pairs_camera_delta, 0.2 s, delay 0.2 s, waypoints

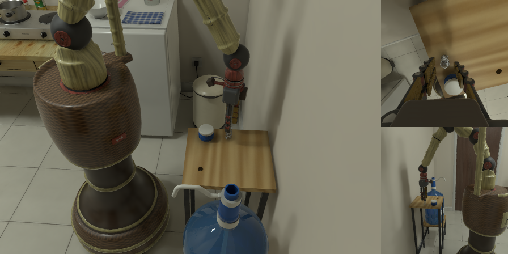R 146 -15 1145, 1 73 69, -33 65 -68, 44. Base. Camera 853, -1 -73 -69

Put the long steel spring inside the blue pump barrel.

position x=+1 y=+9 z=+8 rotation rx=-0.3 ry=-0.1 rz=+0.6 grip=-23 | base forward=+1 left=+0 turn_left=+0.0
